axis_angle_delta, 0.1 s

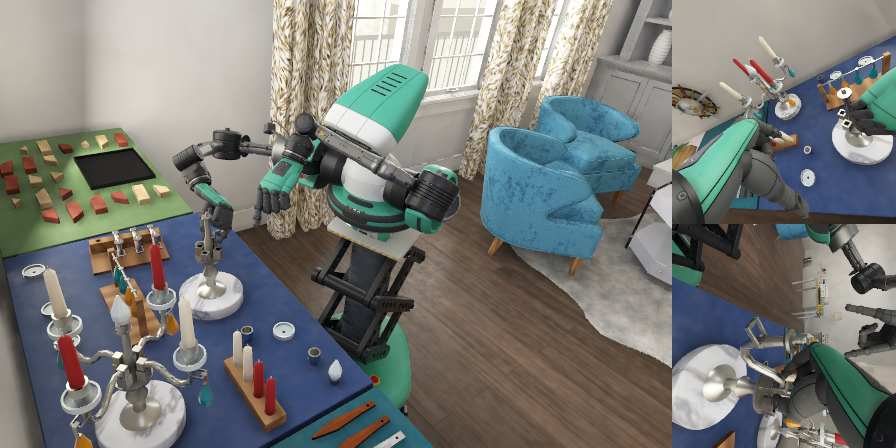R 523 -210 190, 58 27 -77, -40 92 2, 13, tips 15 27 124, 15 67 126, 7 43 69, -10 41 60, -22 40 54. L 481 -48 307, 0 0 -100, -100 0 0, 71, tips 15 12 123, 15 -104 124, 6 -43 75, -10 -40 66, -21 -39 60. Base. Camera 1237 569 891, -74 -43 -52, -55 83 9

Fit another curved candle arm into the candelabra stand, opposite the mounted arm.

right position: -0.3 -0.1 0.4; gripper: 1.4; thumb: 0.0 0.0 0.0; index: 0.0 -0.1 0.0; middle: 0.0 0.0 0.4; ring: 0.0 0.0 0.4; little: 0.1 -0.2 0.3
left position: 0.0 0.0 0.0; gripper: 7.1; thumb: 0.0 0.0 0.0; index: 0.0 -0.2 0.0; middle: 0.0 -0.1 0.1; ring: 0.1 0.0 0.0; little: 0.0 0.0 0.0
